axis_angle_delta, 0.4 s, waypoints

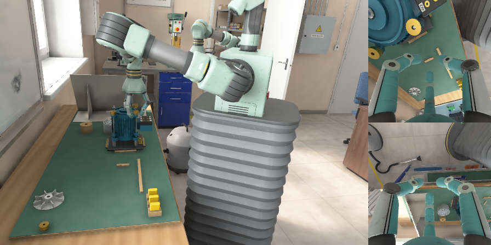R 329 -413 315, 0 1 -100, 5 100 1, 31, tips 0 -23 147, 20 12 146, -20 12 147. L 443 99 212, 0 0 -100, -85 -53 0, 37, tips 0 27 147, 23 -13 146, -23 -13 146. Base. Camera -54 1015 576, 27 -89 -36, -95 -31 6

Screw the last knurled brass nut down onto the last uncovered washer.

right position: 0.0 0.0 0.0; rotation: -0.51 -0.85 -0.09 0.1; gripper: 3.1; thumb: 0.0 0.0 0.0; index: -0.1 0.0 0.0; middle: 0.0 0.0 0.0
left position: 0.4 10.9 -3.1; rotation: 0.01 -0.01 1.00 39.1; gripper: 3.7; index: 0.0 0.0 0.0; middle: 0.0 0.0 0.0
base: 0.0 0.0 0.0
